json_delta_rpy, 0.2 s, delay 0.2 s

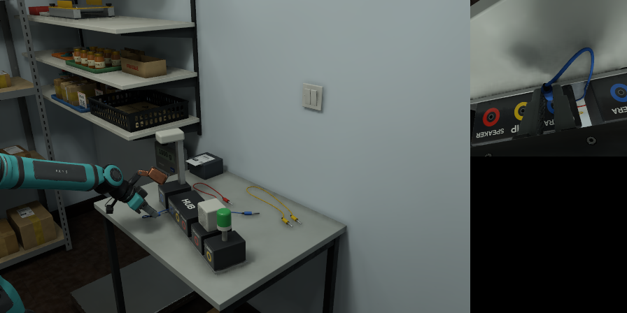R 558 -42 54, 59 -26 -76, 40 92 0, 13. Base. Camera -305 -1092 816, 73 57 -38, 61 -79 -2

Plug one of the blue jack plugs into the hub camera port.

{"arm": {"position": {"x": 5.8, "y": -1.5, "z": 0.8}, "grip": 0.00}}
